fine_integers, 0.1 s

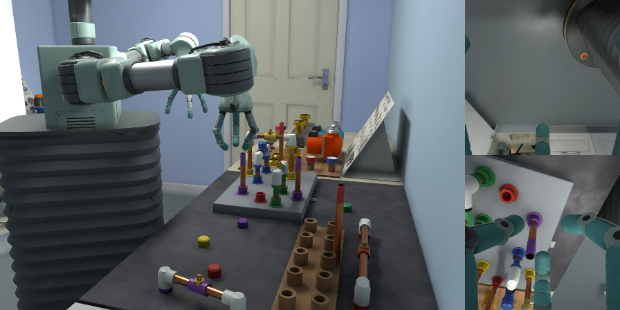R 413 -165 192, 0 -1 -100, -72 70 0, 43, tips 0 -29 146, 26 15 146, -26 15 146. L 334 303 216, 0 0 -100, 0 -100 0, 142, tips 0 82 147, 71 -41 147, -71 -41 147. Base. Camera 181 -1216 441, 20 95 -25, 98 -21 0
41288,-16510,19235,12188,-28890,124,4307,0,-2928,14615,2579,1479,14607,-2567,1472,14604,33382,30301,21624,31413,7,-26,14210,0,8201,14657,7114,-4097,14653,-7108,-4105,14653,0,0,0

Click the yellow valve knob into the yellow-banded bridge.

37588,-22561,18712,11857,-29049,88,4408,0,-2947,14618,2631,1521,14553,-2560,1486,14563,33388,30228,21646,31429,6,-23,14210,0,8202,14656,7114,-4097,14652,-7108,-4105,14653,5,3,1
